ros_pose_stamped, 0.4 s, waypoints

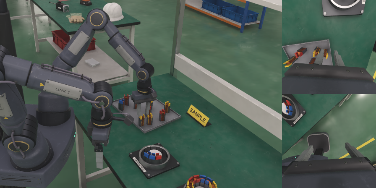R 361 -261 266, 0 0 -100, 0 -100 0, 110. L 481 219 112, 0 0 -100, -90 -44 0, 33. Base. Camera 501 -1064 980, -2 86 -51, 100 5 4
right_pose: {position: {x: 0.3609, y: -0.2606, z: 0.2662}, orientation: {x: -1.000, y: 0.000, z: 0.001, w: 0.000}}
right_gripper: {position: 0.1100}
left_pose: {position: {x: 0.4815, y: 0.2187, z: 0.1115}, orientation: {x: 0.850, y: -0.527, z: 0.002, w: 0.002}}
left_gripper: {position: 0.0329}
base: {forward: 0.0000, left: 0.0000, turn_left: 0.000}

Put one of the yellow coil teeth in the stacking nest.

right_pose: {position: {x: 0.3612, y: -0.2611, z: 0.2660}, orientation: {x: -1.000, y: 0.000, z: 0.001, w: 0.000}}
left_pose: {position: {x: 0.4760, y: 0.2641, z: 0.0991}, orientation: {x: 0.829, y: -0.559, z: -0.001, w: 0.000}}
